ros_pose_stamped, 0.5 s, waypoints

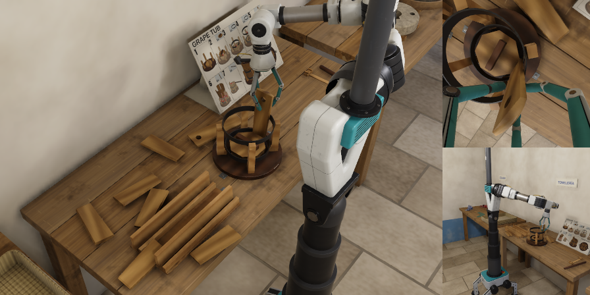R 444 -336 179, -16 7 -98, 4 -100 -8, 34, tips 0 -27 199, 18 11 199, -18 11 199. Base. Camera -389 896 1459, 45 -54 -71, -77 -64 0
pose: {position: {x: 0.4440, y: -0.3363, z: 0.1789}, orientation: {x: -0.996, y: -0.024, z: 0.079, w: 0.038}}
gripper: {position: 0.0338}
thumb: {thumb_x: 0.0000, thumb_y: -0.0272, thumb_z: 0.1988}
index: {index_x: 0.0183, index_y: 0.0114, index_z: 0.1989}
middle: {middle_x: -0.0181, middle_y: 0.0111, middle_z: 0.1993}
base: {forward: 0.0000, left: 0.0000, turn_left: 0.000}

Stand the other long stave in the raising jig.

pose: {position: {x: 0.4479, y: -0.3368, z: 0.2151}, orientation: {x: -0.996, y: -0.024, z: 0.079, w: 0.038}}
gripper: {position: 0.0357}
thumb: {thumb_x: 0.0000, thumb_y: -0.0245, thumb_z: 0.1993}
index: {index_x: 0.0215, index_y: 0.0127, index_z: 0.1990}
middle: {middle_x: -0.0217, middle_y: 0.0127, middle_z: 0.1993}
base: {forward: 0.0000, left: -0.0001, turn_left: 0.000}
